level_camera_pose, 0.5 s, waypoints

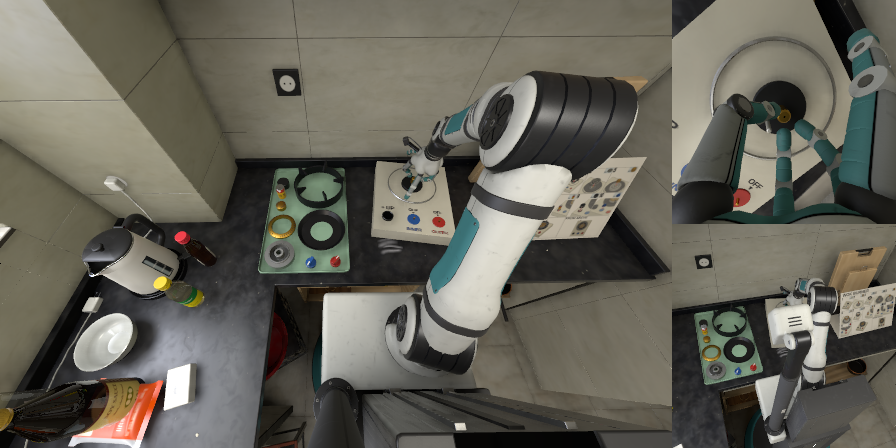R 306 629 613, -2 95 30, 99 6 -12, 21, tips 0 -20 146, 94 -31 143, 13 16 146, -9 12 143, -94 -30 143. Base. Camera 759, 0 85 53, 100 0 0
R577657403498595530599506488021t500500500i500500500m500500500r500500500l500500500 B500500500

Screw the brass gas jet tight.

R575655406495587549592485537039t500492501i518494487m503506501r493509503l482493487
